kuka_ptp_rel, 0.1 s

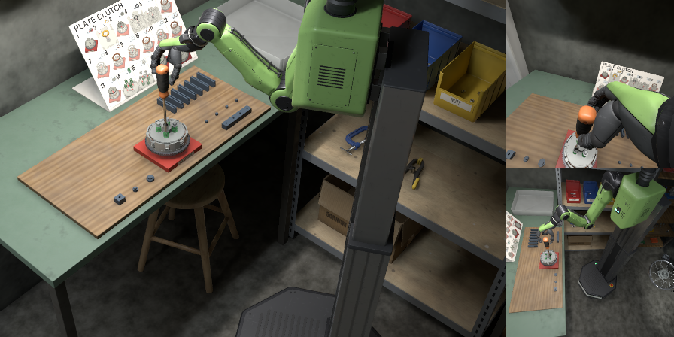R joints 12 8 126 -97 44, 515 -190 1159, 21 29 -93, 81 -58 0, 51, tips 15 14 124, 24 79 125, 6 80 125, -10 40 66. Torso joints 928. Base. Camera -8 1325 2317, 12 -72 -69, -98 -20 4

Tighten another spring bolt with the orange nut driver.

PTP_REL {A1 0.60, A2 -0.24, A3 -0.30, A4 -0.74, A5 -2.20}
